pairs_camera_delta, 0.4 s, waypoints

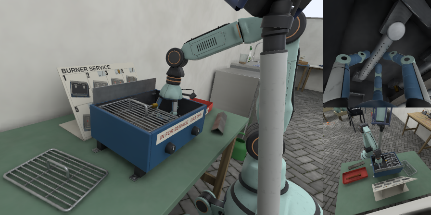R 23 46 775, -15 95 26, -58 13 -80, 32, tips 0 -27 146, 18 13 145, -18 14 145. Base. Camera 1173, 10 -93 -36

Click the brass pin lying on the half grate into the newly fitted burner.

position x=+0 y=+0 z=+0 grip=+12 thumb thumb_x=+0 thumb_y=-3 thumb_z=+1 index index_x=+9 index_y=+2 index_z=+2 middle middle_x=-9 middle_y=+1 middle_z=+2 | base forward=+0 left=+0 turn_left=+0.0
